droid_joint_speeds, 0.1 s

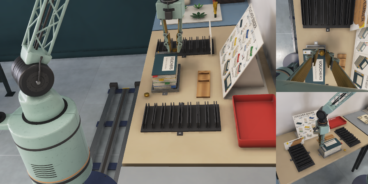R joints 51 29 112 0 38 -43, 459 -534 126, 0 0 -100, -14 -99 0, 33. Torso joints 12. Camera -1107 -678 942, 81 19 -56, 13 -98 -13

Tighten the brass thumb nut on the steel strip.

[0.00, 0.00, 0.00, 0.00, 0.01, -1.54, 0.81, 0.000]
